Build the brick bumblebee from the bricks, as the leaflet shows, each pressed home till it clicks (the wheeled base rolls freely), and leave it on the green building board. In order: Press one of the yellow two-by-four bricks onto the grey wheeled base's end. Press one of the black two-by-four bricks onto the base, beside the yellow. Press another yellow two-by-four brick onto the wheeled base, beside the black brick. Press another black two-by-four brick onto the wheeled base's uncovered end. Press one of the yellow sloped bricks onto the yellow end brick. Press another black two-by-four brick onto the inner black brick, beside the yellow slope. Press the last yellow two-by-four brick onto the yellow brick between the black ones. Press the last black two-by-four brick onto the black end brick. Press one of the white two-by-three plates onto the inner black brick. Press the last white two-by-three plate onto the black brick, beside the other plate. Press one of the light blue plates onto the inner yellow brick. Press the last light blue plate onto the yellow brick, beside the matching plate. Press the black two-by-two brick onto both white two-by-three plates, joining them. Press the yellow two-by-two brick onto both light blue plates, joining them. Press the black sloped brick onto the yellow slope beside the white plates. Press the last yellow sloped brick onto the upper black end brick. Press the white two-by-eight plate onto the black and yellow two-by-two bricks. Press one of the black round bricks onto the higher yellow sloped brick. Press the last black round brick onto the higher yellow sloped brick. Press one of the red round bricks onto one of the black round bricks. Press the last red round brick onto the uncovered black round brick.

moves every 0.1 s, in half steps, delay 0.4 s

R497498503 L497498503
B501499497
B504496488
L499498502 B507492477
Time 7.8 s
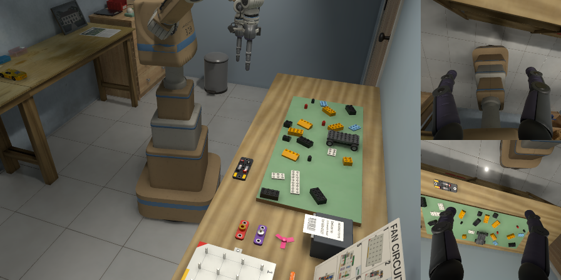C535 R537637590500600500513500599126t500426646i500574647e483566584 L534665680500600500487500401126t500575646i500426647e521580732

B510488467
R498498499 B514483456
B516480446
B518477438
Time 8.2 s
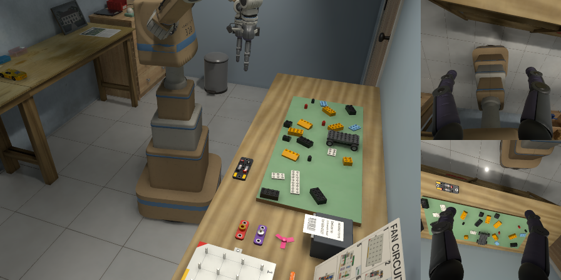C535 R535637587500600500516500599126t500426646i500574647e482566582 L535665677500600500484500401126t500575646i500426647e522580730

B520474431
B522473427
B522472425
B523471422
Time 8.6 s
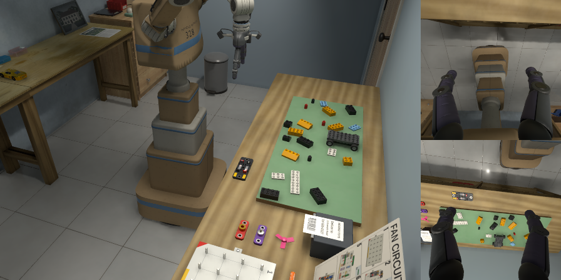C535 R524638567500600500530500595126t500426646i500574647e471566572 L536665656500600500470500405126t500575646i500426647e530581712

B523471422
B521472427
B520474432
B520476435
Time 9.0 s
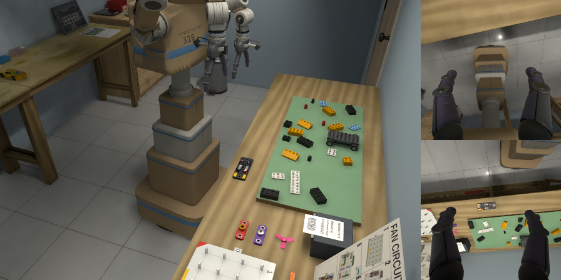C535 R500637540500600500551500586126t500426646i500574647e451566557 L532665624500600500449500414126t500575646i500426647e539580681

B517479443
B514482453
B511486463
B509490472
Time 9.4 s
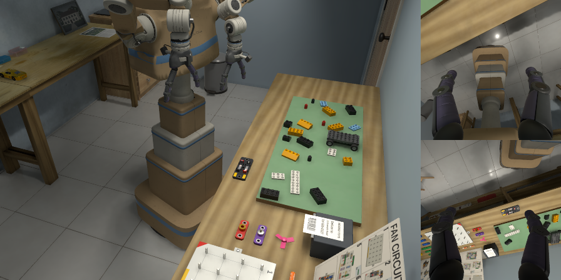C535 R471637519500600500568500573126t500426646i500574647e426566546 L521665594500600500432500427126t500575646i500426647e541580648

B505495485
B502498493
B504499491
B509499481
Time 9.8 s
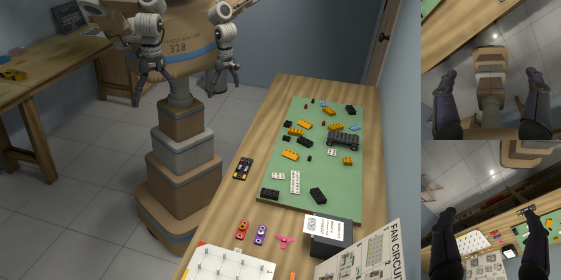C535 R452638510501600500577499563126t500426646i500574647e409566542 L512665577500600500423500437126t500575646i500426647e538580626

B515499469
B520498459
B525497449
B528497441
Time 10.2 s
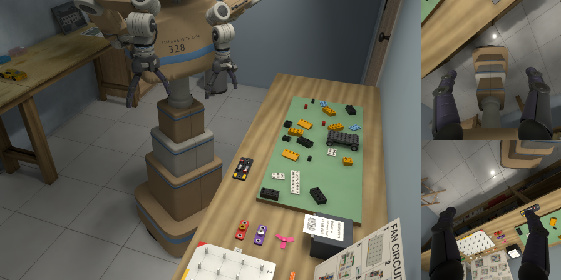C535 R448637509500600500580500560126t500426646i500574647e405566542 L510664574500600500420500440126t500575646i500426647e537580620

B531496434
B535495427
B536495425
B537495422
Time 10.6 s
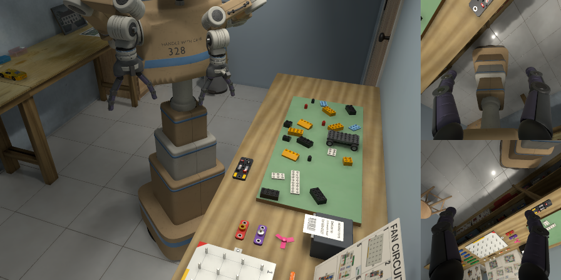C535 R434638502500600500587500549126t500426646i500574647e398566542 L504665558500600500413500451126t500575646i500426647e537581603

B537495423
B537495424
B535495428
B531496435
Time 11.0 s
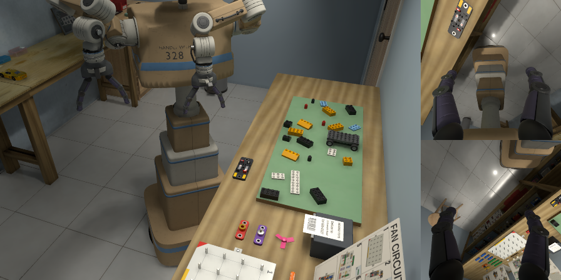C535 R410638498500600500596500529126t500426646i500574647e384566544 L491665537500600500404500471126t500575646i500426647e533581575

B528496441
B524497451
B519498461
B514498472
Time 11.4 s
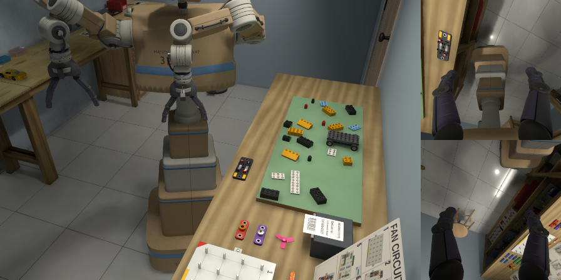C535 R386638499500600500600500506126t500426646i500574647e370566550 L473665519500600500400500494126t500575646i500426647e523580546

B508499483
hold
hold
hold
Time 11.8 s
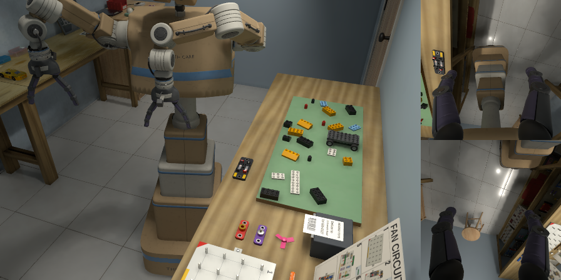C535 R371638502500600500600500492126t500426646i500574647e362566556 L460665510500600500400500508126t500575646i500426647e512580528

hold
hold
hold
hold
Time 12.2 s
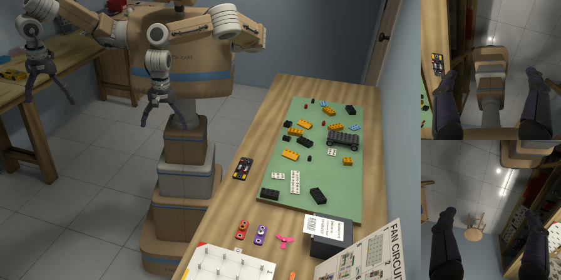C535 R369637504500600500600500490126t500426646i500574647e360566558 L459664510500600500400500510126t500575646i500426647e510580524

L510504493500494500500t500498500i500503500
L517514481500484500500t500488500i500512500
L535530465500470500500t500488500i500512500
L555544457499458502500t500490500i500511500
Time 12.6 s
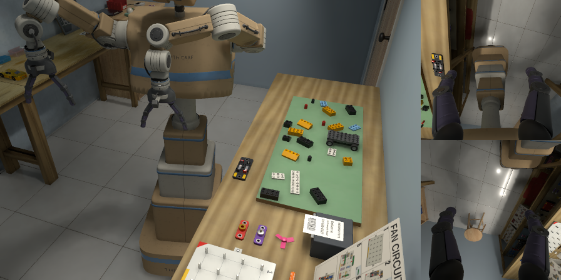C535 R369638503500600500600500490126t500426646i500574647e360566557 L459665509500600500400500510126t500575646i500426647e510580525

L580552464499446502500t500493500i500511500e563530463
L599550479500440500500t500494500i500511500e581522466
L608544498500440500500t500494500i500511500e596524471
L612538513500440500500t500494500i500510500e607526478
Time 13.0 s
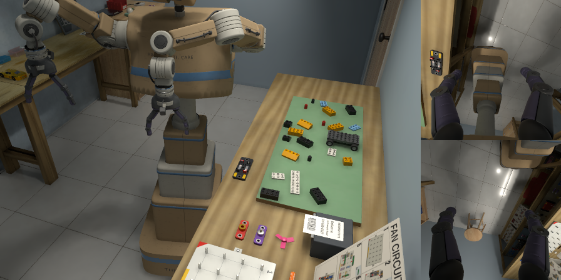C535 R369638503500600500600500491126t500426646i500574647e360566557 L464670503500600501400500493109t500563646i500438647e512583522

L616532524500438500500t500493500i500504500
L613526531500438500500t500493500i500504500
L616526539501438498500t500492500i500503500
L614522545501438498500t500497500i500513499
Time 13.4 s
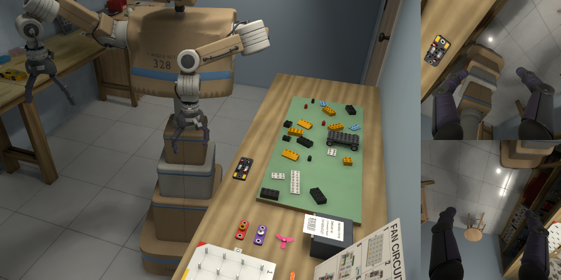C535 R369638503500600500600500491126t500426646i500574647e360566557 L485681500500600500413500450089t500555646i500450647e531589514

L610520548501438498500i500501500
L611518550501438498500t500499500e601516539
L609516551503440499500i500495500e602514551
L608514553503440499500e599518562
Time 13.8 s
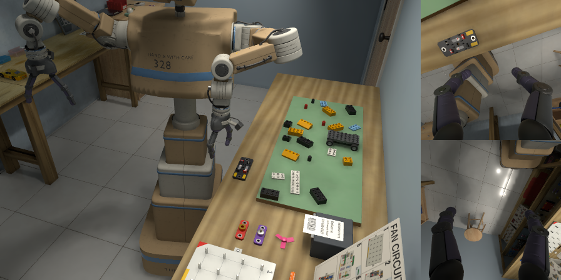C535 R369637503500600500600500491126t500426646i500574647e360566557 L510687507499600500446499416074t500546646i500455647e556595514

L606512557501438498500
L605512559501438498500
L605512559501440498500
L599510558501442498500
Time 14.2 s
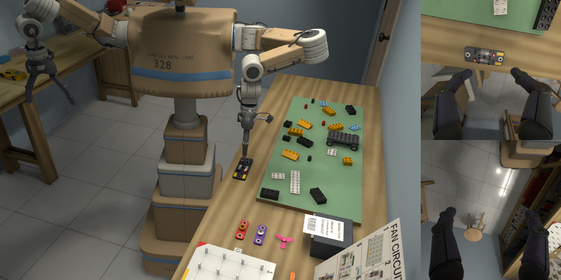C535 R369637503500600500600500491126t500426646i500574647e360566557 L534692517499600500490500401072t500545646i500456647e580599523

L567506541501460498500
L534502522501480498500
L517500510501488498500
L516498509500490500500
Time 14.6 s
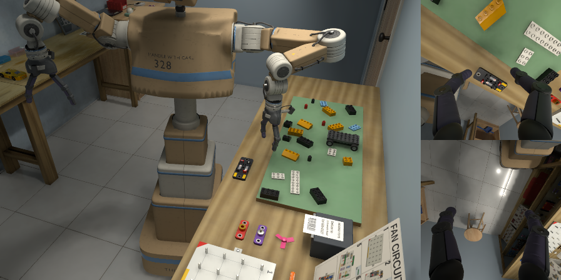C535 R369637503500600500600500491126t500426646i500574647e360566557 L558695530499600500536500407073t500545646i500456647e602605544

L517498512500490500500
L516498514500490500500
L517500512501490498500
L517500512501490498500
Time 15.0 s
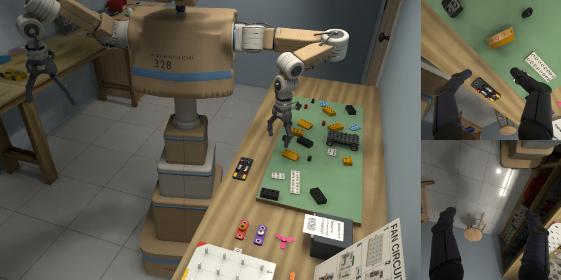C535 R369637503500600500600500491126t500426646i500574647e361566557 L566696535499600500551500414073t500545646i500456647e609610558

L517498512500490500500
L514500513500490500500
L513502515500490500500
L525500518500486500500e508506536
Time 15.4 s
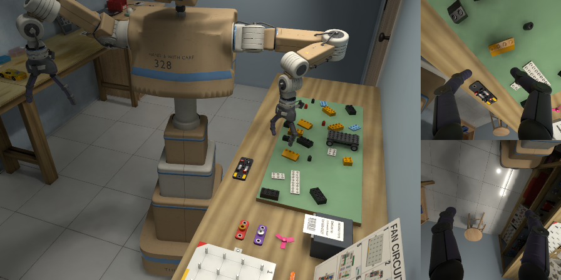C535 R369637503500600500600500491126t500426646i500574647e360566557 L570696537500600500558500418073t500545646i500456647e611612564

L558502537500466500500e510508584
Re503500497 L588506557498446499500e505462616
L601508568499440497500e493430613
L619504571500432496500e483424611
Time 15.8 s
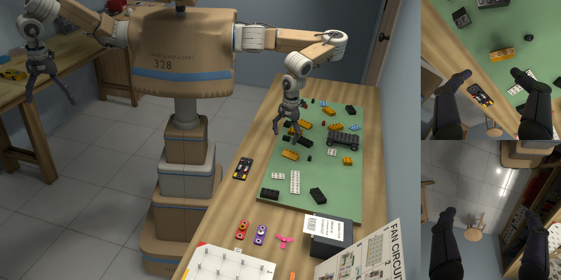C535 R369637503500600500600500491126t500426646i500574647e361566557 L573697539499600500564501423073t500545646i500456647e612615570

L617502572500434496500e476452597
L598506569500438500500e476480577
L596508570500440500500e478490558
L598508570501438498500e481492546
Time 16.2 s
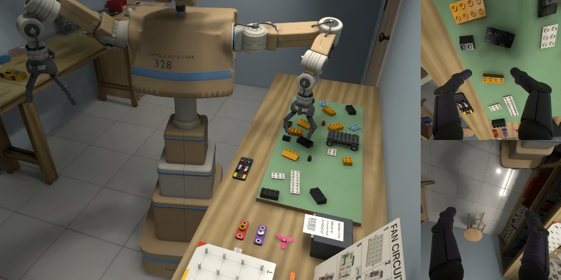C535 R370637503500600500600500491126t500426646i500574647e360566557 L592699551499600500589501454073t500545646i500456647e613610592

L596508570501438498500e486498531
L593508571501444498500e491506520
L583510564499464497500
L572512554499484497500
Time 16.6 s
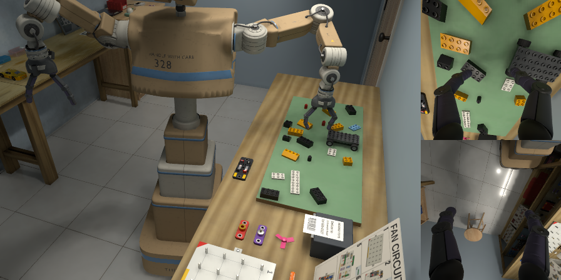C535 R369637503500600500600500490126t500426646i500574647e361566557 L615701566499600500600501500073t500545646i500456647e607602610

L549512537501496498500
L526510520
L508504510
L500500504
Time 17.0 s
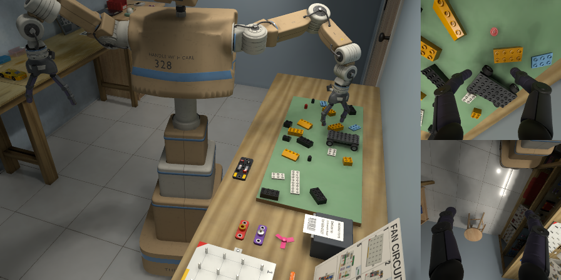C535 R370637503500600500600500491126t500426646i500574647e361566557 L635704580499600499594501534073t500545646i500456647e605603615

hold
L497498501
hold
hold
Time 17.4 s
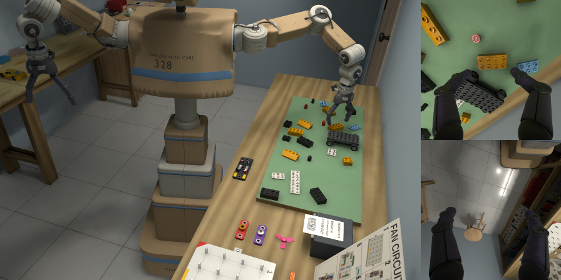C535 R369637503500600500600500491126t500426646i500574647e361566557 L640706584500600500594500534073t500545646i500456647e606604613

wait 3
L497494503
hold
hold
L498498504
L499498508500498500500
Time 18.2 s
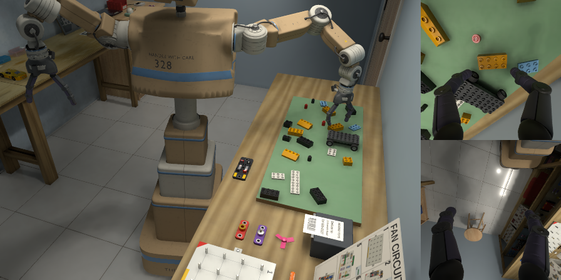C535 R369637503500600500600500491126t500426646i500574647e361566557 L640706584500600500594500534073t500545646i500456647e606604613

L499500513500496500500
L498506514
L501514512500498500500
L501522507
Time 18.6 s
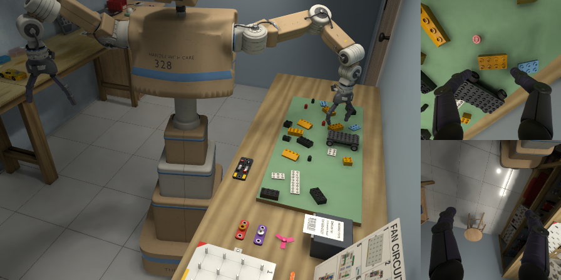C535 R369637503500600500600500491126t500426646i500574647e361566557 L640706585500600500594500534073t500545646i500456647e606604613

L499528502
L499524502
L499516502
L497506503
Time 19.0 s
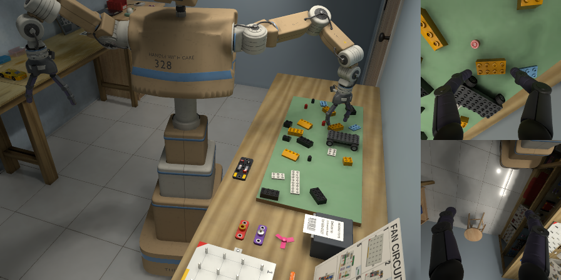C535 R369637503500600500600500490126t500426646i500574647e361566557 L640709587500600500593500536073t500545646i500456647e606605614

hold
hold
Lt500496500i500505500
hold
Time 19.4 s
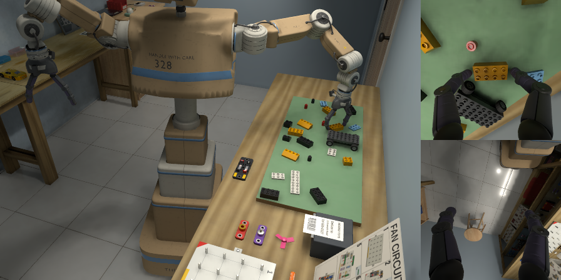C535 R370637503500600500600500491126t500426646i500574647e361566557 L640714587500600500593500536073t500545646i500456647e607608612

Lt500496500i500505500
Lt500496500i500505500
Lt500495500i500505500
Li500505500
Lt500494499i500510499
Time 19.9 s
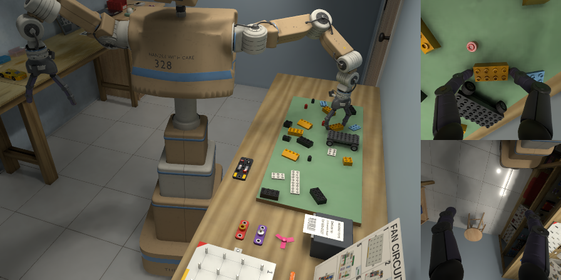C535 R369637503500600500600500490126t500426646i500574647e361566557 L640714587500600500593500536067t500542646i500459647e607608612

Lt500481496i500528493
Lt500470491i500543484
Lt500467489i500546481
Lt500466489i500547481
Li500548480
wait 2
B498500498
B493500493
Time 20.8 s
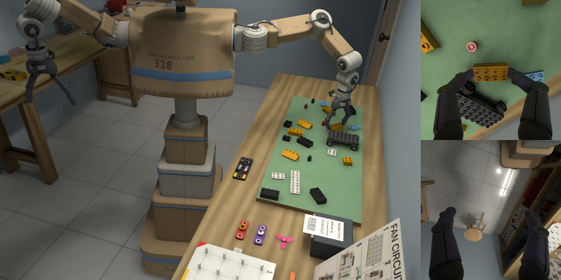C535 R369637503500600500600500491126t500426646i500574647e361566557 L640714587500600500593500536057t500537646i500464646e607608612

B491499491
B494499494
hold
hold
R499500497
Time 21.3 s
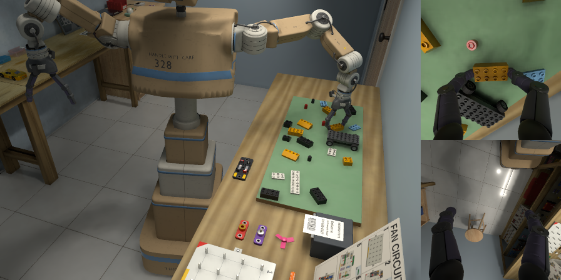C535 R368637506500600500599500489126t500426646i500574647e361566559 L640714586500600500594500535057t500537646i500464646e607608613

hold
hold
L498484504
L498468499500498500500
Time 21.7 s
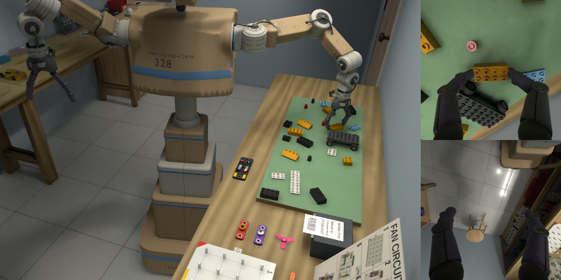C535 R368637508500600500599500488126t500426646i500574647e360566562 L640714586500600500594500534057t500537646i500464646e607608612

L503450488500484500500
L507440475500468500500
L515448452500454500500
L522462431500444500500
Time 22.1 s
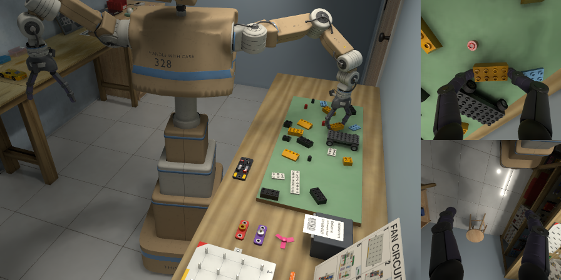C535 R368637508500600500599500489126t500426646i500574647e360566562 L640712587500600500594500535057t500537646i500464646e607607613

L526478418500438500500
L527492416500438500500
L524496423498444499500
L519496434498452499500
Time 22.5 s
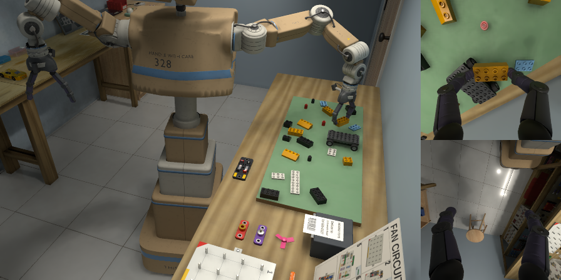C535 R368637508500600500599500488126t500426646i500574647e360566562 L643701578500600500581500559057t500537646i500464646e607604611

L513500457500468500500
L507506479501484498500
L502504495
L499500502
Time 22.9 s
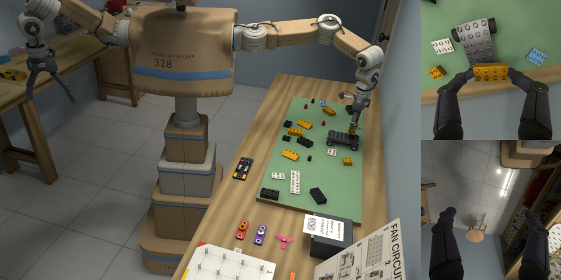C535 R368637508500600500599500489126t500426646i500574647e360566562 L649699560500600500548500588057t500537646i500464646e612608596

L498498504498500499500
hold
L497498501
hold
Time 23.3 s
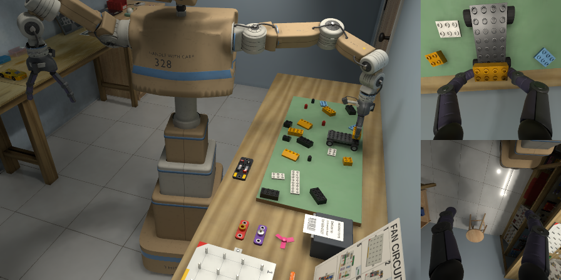C535 R368637508500600500599500489126t500426646i500574647e360566562 L650701556500600500537500593057t500537646i500464646e613610588

hold
hold
hold
L500498504501498503500
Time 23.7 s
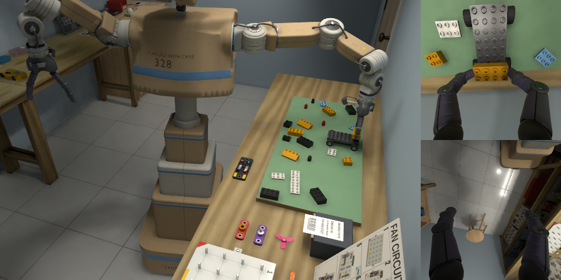C535 R368637508500600500599500488126t500426646i500574647e360566562 L650701556500600500537500593057t500537646i500464646e613610589

L500502504
L501506503500498500500
L501506503
L498506504
L497504503
hold
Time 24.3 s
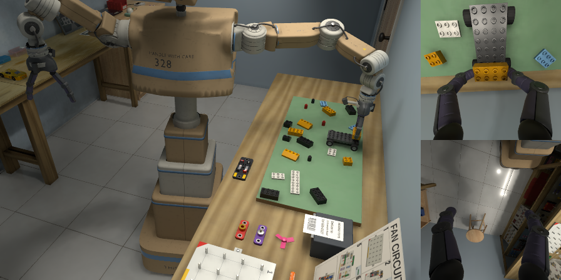C535 R368637508500600500599500489126t500426646i500574647e360566562 L650702556499600500537500593057t500537646i500464646e613610587

hold
hold
hold
L499498502
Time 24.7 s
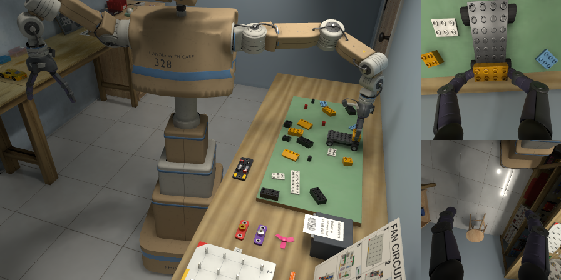C535 R368637508500600500599500489126t500426646i500574647e360566562 L651704556499600500536500593057t500537646i500464646e613611587

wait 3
L497498503
L498500504
L499502502
hold
L499500502
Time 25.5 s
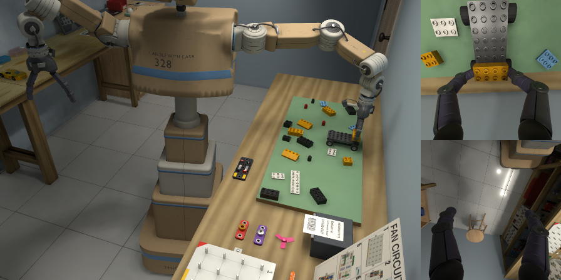C535 R368637508500600500599500489126t500426646i500574647e360566562 L651704556499600500536500593057t500537646i500464646e613611587

hold
L498502504
L498504504
L497510503
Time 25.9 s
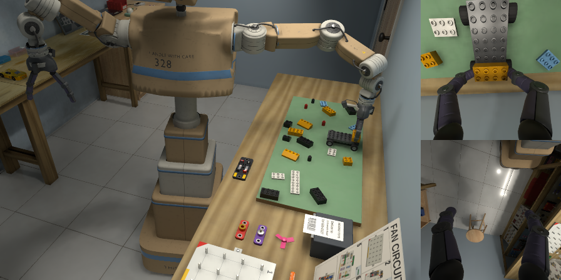C535 R368637508500600500599500489126t500426646i500574647e360566562 L651705556499600500536500593057t500537646i500464646e613611587

L499518502
L499520502
L499518502
L502518501
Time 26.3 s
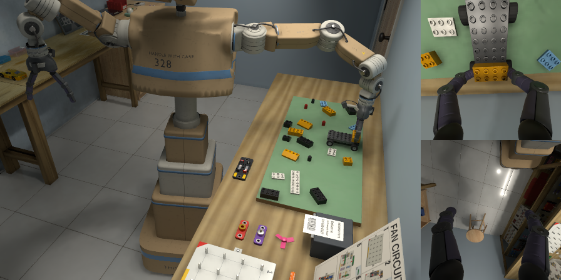C535 R367637508500600500599500488126t500426646i500574647e360566562 L651705556499600500536500593056t500536646i500463646e613611587

L502518501
hold
Li500547482
hold
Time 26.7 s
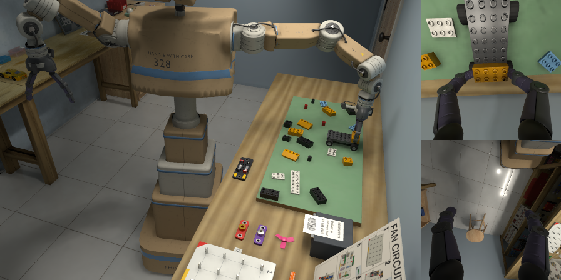C535 R367638508500600500599500489126t500426646i500574647e360566562 L650707556500600500536500593056t500536645i500464646e613612586

hold
L502508501
L502498501t500475494i500537489
R504496502 Lt500491498i500514498
